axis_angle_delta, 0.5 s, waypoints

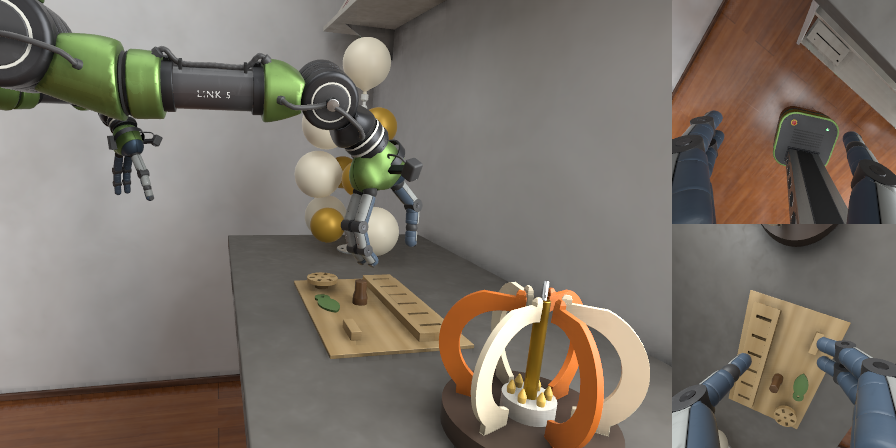R 514 -396 945, 18 -11 -98, -98 3 -19, 71, tips 0 -45 145, 12 43 146, -12 44 147. L 345 282 946, 11 -1 -99, 14 -99 2, 126, tips 0 75 145, 12 -74 147, -12 -74 147. Camera 44 -842 1098, 62 76 -19, 78 -63 5

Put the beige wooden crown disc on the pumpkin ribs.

right position: 4.6 21.0 -6.6; rotation: 0.13 0.41 0.90 27.7; gripper: 7.2; thumb: 0.0 0.0 0.0; index: 0.0 0.0 0.0; middle: 0.0 0.1 0.0
left position: 0.0 0.0 0.0; rotation: -0.63 -0.13 -0.77 0.1
